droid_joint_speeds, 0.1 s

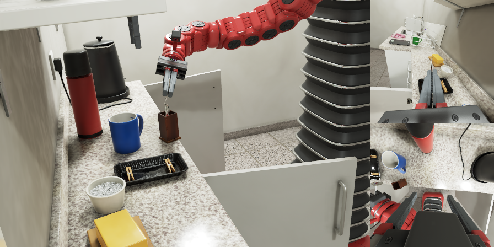R joints -23 33 0 1 0 -34 23, 685 70 258, 0 0 -100, 0 -100 0, 80. L joints 25 9 -25 14 -116 -24 -79, 659 363 177, 33 91 -26, 92 -24 31, 2. Torso joints 883. Camera 844 1270 472, -22 -90 -38, -96 27 -8

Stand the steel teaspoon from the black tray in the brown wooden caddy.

[0.00, -0.01, 0.00, 0.01, 0.00, -0.01, 0.00, 0.00, -0.43, 0.04, 0.08, -0.11, -0.31, -0.18, 0.10, 1.00, 0.000]
